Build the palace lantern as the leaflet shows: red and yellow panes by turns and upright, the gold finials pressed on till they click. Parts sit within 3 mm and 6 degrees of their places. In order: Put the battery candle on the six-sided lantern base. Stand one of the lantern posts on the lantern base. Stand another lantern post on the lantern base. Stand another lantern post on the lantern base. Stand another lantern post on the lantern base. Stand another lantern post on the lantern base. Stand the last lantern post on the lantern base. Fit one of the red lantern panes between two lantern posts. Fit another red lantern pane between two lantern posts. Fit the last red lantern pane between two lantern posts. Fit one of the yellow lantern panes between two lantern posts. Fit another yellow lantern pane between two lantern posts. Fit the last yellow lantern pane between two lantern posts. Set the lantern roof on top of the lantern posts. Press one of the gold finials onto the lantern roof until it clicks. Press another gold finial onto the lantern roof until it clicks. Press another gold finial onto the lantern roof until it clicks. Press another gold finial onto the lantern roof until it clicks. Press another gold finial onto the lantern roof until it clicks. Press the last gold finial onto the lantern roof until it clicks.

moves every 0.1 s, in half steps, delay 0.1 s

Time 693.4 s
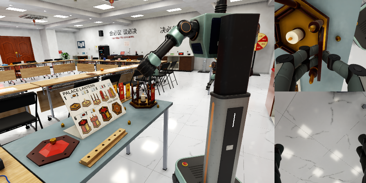C516 R692606622500600500402500482126t500425646i512574647m488574647e706554544 L531580563493600505584508446000t500510645i512493646m488493646e515531483

L486504508
L496506500
L501504498
hold
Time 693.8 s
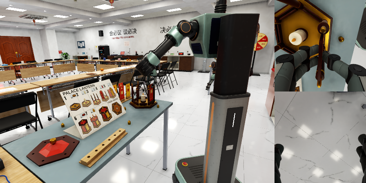C516 R692606622500600500402500482126t500425646i512574647m488574647e706554544 L529581564494600504584507446000t500510645i512493646m488493646e514530485

hold
hold
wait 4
L501500496
L501502496499500497500
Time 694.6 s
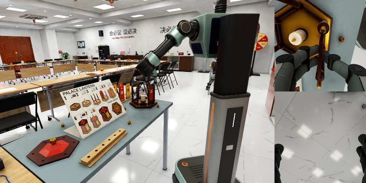C516 R692606622500600500402500482126t500425646i512574647m488574647e706554544 L529581564494600504584507446000t500510645i512493646m488493646e514531485

L501504496
L499504497
L501508498
L501514498
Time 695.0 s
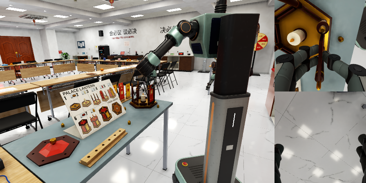C516 R692606622500600500402500482126t500425646i512574647m488574647e706554544 L528582564496600503584506446000t500510645i512493646m488493646e514531484

L501520498
L501522498
L501516498
hold
